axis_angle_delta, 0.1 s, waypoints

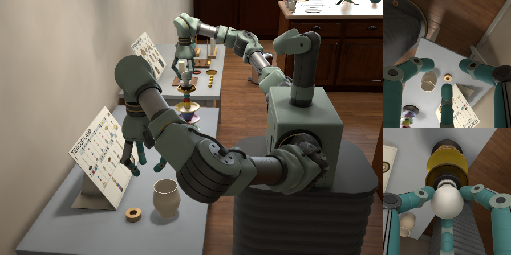R 440 -584 1128, 0 0 -100, -100 0 0, 40, tips 0 -28 146, 24 14 146, -24 14 145. L 437 273 1199, 0 0 -100, 57 82 0, 41, tips 0 28 146, 25 -15 146, -25 -15 146. Base. Camera 228 1015 1704, 11 -88 -47, -99 -11 -3

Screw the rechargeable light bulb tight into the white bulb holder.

right position: 0.0 0.0 0.2; rotation: 0.00 0.00 -1.00 31.4; gripper: 2.5; thumb: 0.0 1.9 -0.8; index: -2.5 -1.4 -1.4; middle: 2.5 -1.4 -1.3
left position: 0.0 0.0 0.0; gripper: 4.1; thumb: 0.0 0.0 0.0; index: 0.0 0.0 0.0; middle: 0.0 0.0 0.0
base: 0.0 0.0 0.0
